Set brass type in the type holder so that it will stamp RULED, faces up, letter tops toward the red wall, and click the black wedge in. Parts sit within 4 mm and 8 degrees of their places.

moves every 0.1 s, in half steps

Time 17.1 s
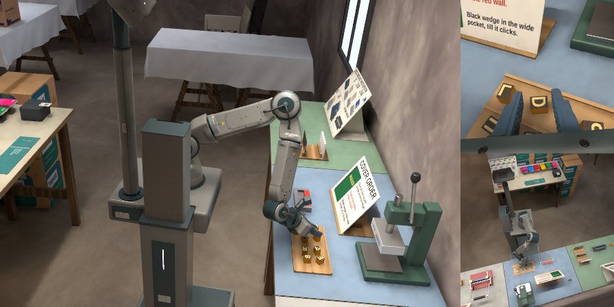C530 R597765576574560531539500408034e559655604

R512524504
R506520502
R502512502
hold
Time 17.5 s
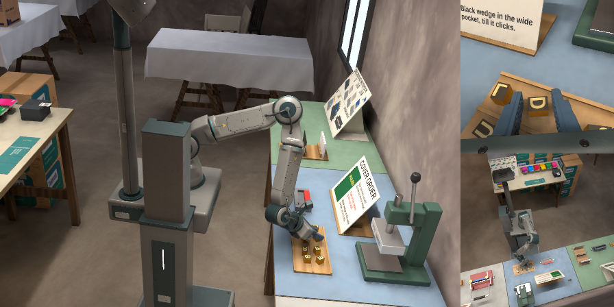C530 R599769577574560531539500408034e560659604

R500500500
R500500500500500500478
hold
hold
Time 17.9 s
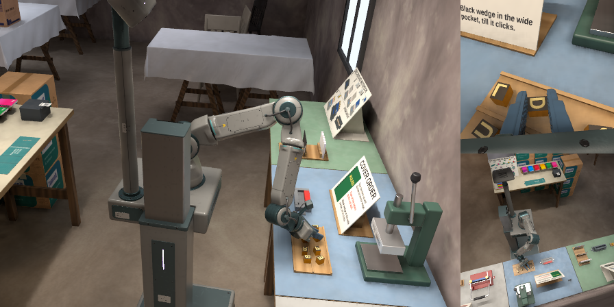C530 R599769577574560531539500408023e560659604

hold
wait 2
R500482500
R500464502500502500500
R498450510500510500500
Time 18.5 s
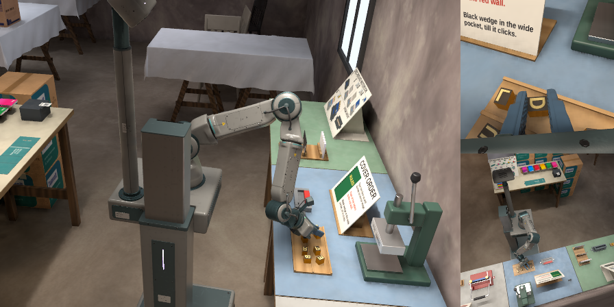C530 R599765577574560530538500407023e559656605

R496450522500520500500
R498462544500536500500
R496478560500550500500
R494492572500560500500e457464608
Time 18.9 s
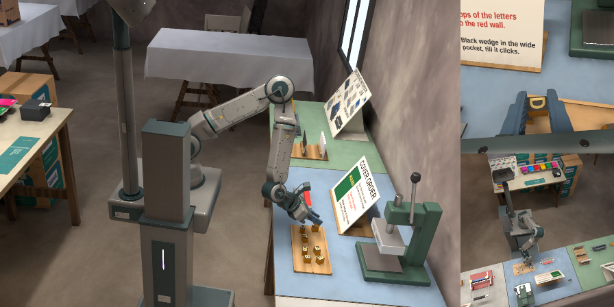C530 R599758586580560509512500401023e553645618

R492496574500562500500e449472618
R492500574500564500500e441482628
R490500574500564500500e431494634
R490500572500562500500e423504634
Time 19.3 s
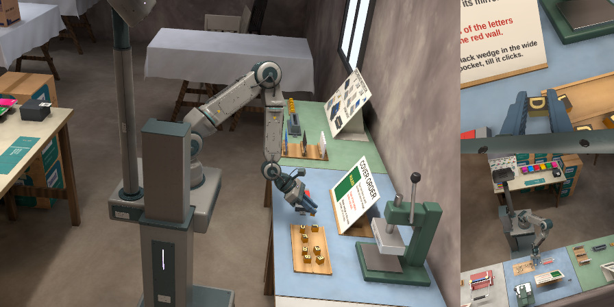C530 R597758600576560475469499405023e542641642

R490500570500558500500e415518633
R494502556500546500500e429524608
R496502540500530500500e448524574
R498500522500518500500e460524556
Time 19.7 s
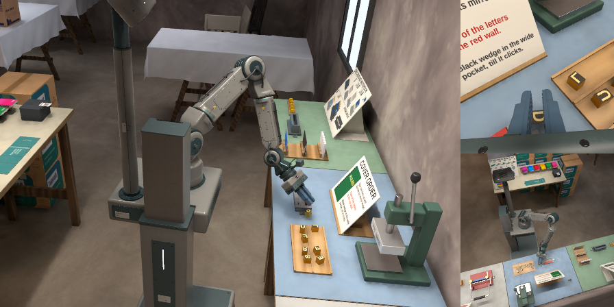C530 R596758610566560454444499417012e528644663

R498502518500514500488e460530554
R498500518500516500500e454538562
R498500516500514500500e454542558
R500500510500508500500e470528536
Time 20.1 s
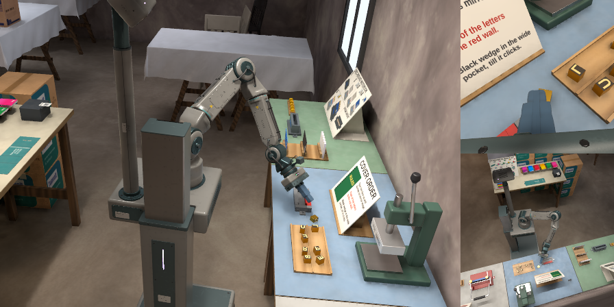C530 R596758613561560448436499423000e520651674

hold
R500500498
R500500500500500500538
R502500498504502506500
